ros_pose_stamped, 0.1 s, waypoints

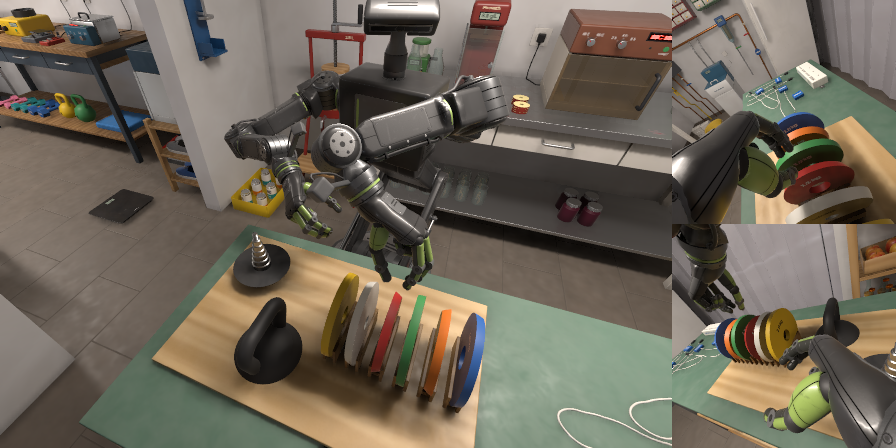R 484 85 152, -21 83 -51, 97 24 -1, 62, tips 15 8 124, 23 85 125, 6 85 125, -10 41 65, -21 39 60. L 607 295 219, 22 19 -96, 20 -97 -14, 19, tips 15 -30 124, 23 -64 125, 6 -64 126, -10 -40 67, -21 -39 60. Base. Camera 941 396 637, -62 -41 -67, -54 84 -1
right_pose: {position: {x: 0.4843, y: 0.0849, z: 0.1521}, orientation: {x: -0.536, y: -0.685, z: -0.301, w: 0.390}}
right_gripper: {position: 0.0624}
right_thumb: {thumb_x: 0.0145, thumb_y: 0.0078, thumb_z: 0.1239}
right_index: {index_x: 0.0232, index_y: 0.0850, index_z: 0.1251}
right_middle: {middle_x: 0.0064, middle_y: 0.0853, middle_z: 0.1250}
right_ring: {ring_x: -0.0099, ring_y: 0.0406, ring_z: 0.0654}
right_little: {little_x: -0.0211, little_y: 0.0388, little_z: 0.0597}
left_pose: {position: {x: 0.6074, y: 0.2949, z: 0.2186}, orientation: {x: -0.985, y: -0.092, z: -0.121, w: 0.084}}
left_gripper: {position: 0.0193}
left_thumb: {thumb_x: 0.0152, thumb_y: -0.0299, thumb_z: 0.1239}
left_index: {index_x: 0.0235, index_y: -0.0640, index_z: 0.1252}
left_middle: {middle_x: 0.0060, middle_y: -0.0645, middle_z: 0.1256}
left_ring: {ring_x: -0.0098, ring_y: -0.0401, ring_z: 0.0665}
left_little: {little_x: -0.0211, little_y: -0.0391, little_z: 0.0600}
base: {forward: 0.0000, left: 0.0000, turn_left: 0.000}

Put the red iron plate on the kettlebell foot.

right_pose: {position: {x: 0.5005, y: 0.1092, z: 0.1376}, orientation: {x: -0.533, y: -0.676, z: -0.314, w: 0.401}}
right_gripper: {position: 0.0633}
right_thumb: {thumb_x: 0.0144, thumb_y: 0.0080, thumb_z: 0.1239}
right_middle: {middle_x: 0.0064, middle_y: 0.0853, middle_z: 0.1248}
right_ring: {ring_x: -0.0100, ring_y: 0.0406, ring_z: 0.0656}
right_little: {little_x: -0.0208, little_y: 0.0389, little_z: 0.0597}
left_pose: {position: {x: 0.6120, y: 0.2969, z: 0.1955}, orientation: {x: -0.985, y: -0.087, z: -0.123, w: 0.083}}
left_thumb: {thumb_x: 0.0153, thumb_y: -0.0296, thumb_z: 0.1239}
left_index: {index_x: 0.0232, index_y: -0.0642, index_z: 0.1252}
left_middle: {middle_x: 0.0059, middle_y: -0.0641, middle_z: 0.1258}
left_little: {little_x: -0.0214, little_y: -0.0391, little_z: 0.0598}
base: {forward: -0.0001, left: 0.0001, turn_left: 0.001}
